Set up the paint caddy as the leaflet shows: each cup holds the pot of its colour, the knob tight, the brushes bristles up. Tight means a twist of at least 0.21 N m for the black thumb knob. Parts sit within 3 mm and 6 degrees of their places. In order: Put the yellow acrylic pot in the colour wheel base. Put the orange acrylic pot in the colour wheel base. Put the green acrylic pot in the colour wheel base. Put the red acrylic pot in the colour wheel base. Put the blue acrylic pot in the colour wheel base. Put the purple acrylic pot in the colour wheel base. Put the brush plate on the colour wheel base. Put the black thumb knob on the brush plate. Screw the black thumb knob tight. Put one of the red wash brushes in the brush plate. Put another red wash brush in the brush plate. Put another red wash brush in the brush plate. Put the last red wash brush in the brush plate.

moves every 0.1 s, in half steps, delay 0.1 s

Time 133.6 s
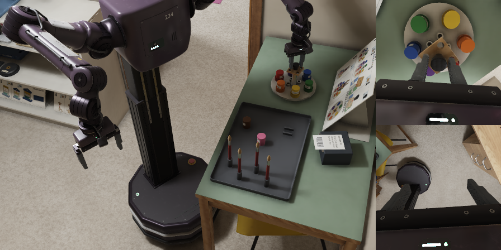C547 R419762463500600500418500443110e371676520 L604836643500600500405500468038e557718676

L498498499500394500500
L497498501500394500500
L497498501500394500500
L497498501500394500500e498510504
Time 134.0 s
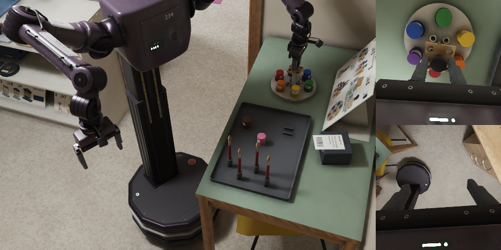C547 R419762463500600500418500443110e371676520 L604836643500600500457500410038e557718676

L497500501500396500500
L497498501501402498500
L497498501500438500500
hold
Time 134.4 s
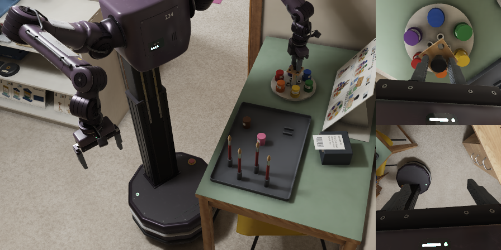C547 R419762463500600500418500443110e371677520 L603836643500600501534501406038e557720677

hold
L497498501501500498495
hold
hold
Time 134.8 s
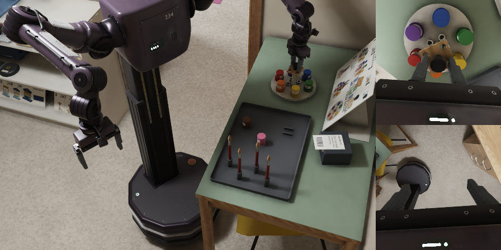C547 R419762463500600500418500443110e371677520 L604836643500600500543501410038e557720677

hold
hold
hold
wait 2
L497498501500500500495
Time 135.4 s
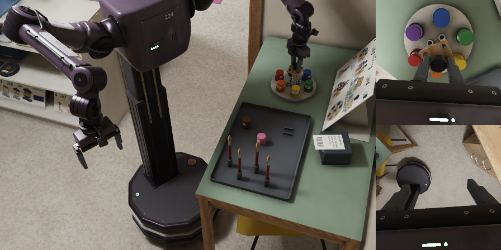C547 R419762463500600500418500443110e371677520 L604836643500600501543501410033e557720677

hold
L497498501500500500495
hold
L497498501500508500495
L497498501500546500500
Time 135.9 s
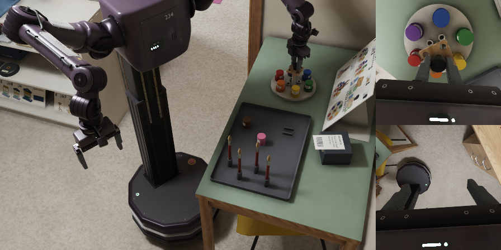C547 R419762463500600500418500443110e371677520 L604836643500600501543501410029e557720677

L497498501500586500500
L497500501500602500500
L497500503499604502500
L497500503499606502500
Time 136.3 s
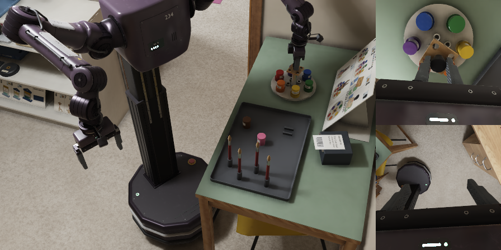C547 R419762463500600500418500443110e371677520 L604836643500600500480501402029e557719677

L497500503500606500500
L497500503500606500500e499502502
L497500503500606500500
L497500503500606500500
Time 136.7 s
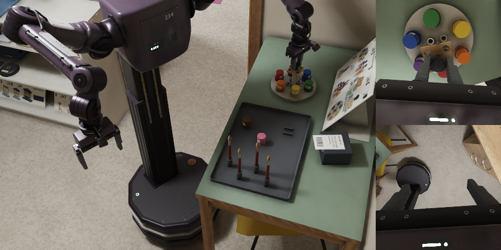C547 R419762463500600500418500443110e371677520 L604836643500600500415500447029e557718676

L498500504500606500500
L498500504500606500500
L498500504500606500500
L498500504500606500500
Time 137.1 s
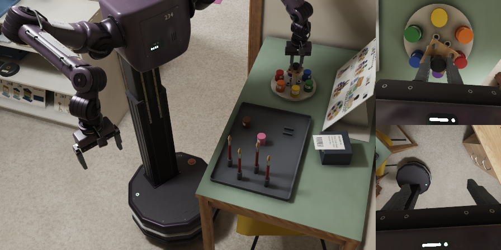C547 R418762463500600500418500443110e371677520 L603836643500600500403500525029e557717676

L498500504500604500500
L498500504502604501500
L500500504502606501500
L500500504500606500500
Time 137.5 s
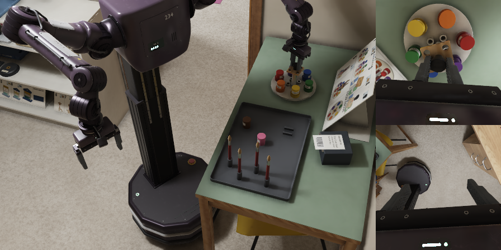C547 R419762463500600500418500443110e371677520 L603836643500600500442500582029e558716675

L500500504500606500500e503508497
L501500503500606500500
L501500503500606500500
L499500502501606498500
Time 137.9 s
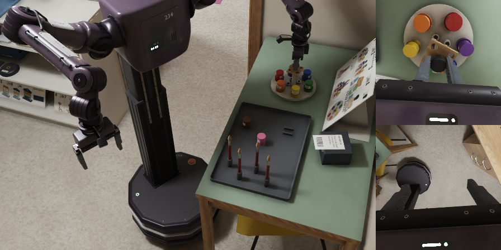C547 R419762463500600500418500443110e371677520 L603836643499600500530500595029e558716675

L499500502500604500500
L499500502500606500500
L499500502500606500500
L499500502500606500500
